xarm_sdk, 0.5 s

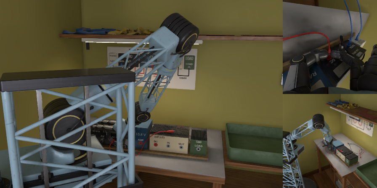R 520 -297 53, 56 37 -74, 47 59 65, 5, tips 0 -17 158, 30 127 155, 0 11 160, -30 127 155. Base. Camera -719 98 636, 88 -40 -24, -41 -91 1
arm.set_servo_cartesian([520.1, -296.7, 52.6, 138.7, 9.1, 133.7])
arm.set_gripper_position(25)
arm.move_thumb(0.0, -16.6, 158.3)
arm.move_index(30.3, 126.7, 154.9)
arm.move_middle(0.0, 11.3, 160.4)
arm.move_ring(-30.3, 126.6, 155.2)
base.move(0.0, 0.0, 0.0)

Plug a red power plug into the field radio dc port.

arm.set_servo_cartesian([522.6, -298.9, 53.4, 138.7, 9.4, 133.7])
arm.set_gripper_position(0)
arm.move_thumb(0.0, -2.1, 148.7)
arm.move_index(30.3, 127.2, 154.5)
arm.move_middle(0.0, -11.6, 144.0)
arm.move_ring(-30.3, 126.7, 155.3)
base.move(0.0, -0.1, 0.0)
